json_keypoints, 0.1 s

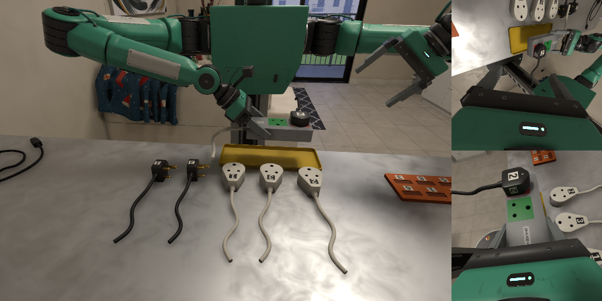R 424 3 105, 7 76 -64, 99 -11 -1, 76. L 474 254 238, -28 -60 -75, -22 -72 66, 104. Camera 1086 -104 409, -87 -1 -50, 0 100 -1
{"right": {"points": [414.9, -88.4, 182.1, 376.0, 7.9, 105.2, 471.3, -2.1, 104.1]}, "left": {"points": [507.2, 326.0, 328.2, 460.3, 209.3, 279.0, 487.4, 298.3, 197.6]}}

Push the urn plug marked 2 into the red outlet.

{"right": {"points": [415.6, -90.8, 158.6, 381.7, 5.8, 82.7, 467.1, -3.2, 81.7]}, "left": {"points": [507.7, 324.9, 328.2, 460.9, 208.2, 279.0, 488.0, 297.2, 197.6]}}
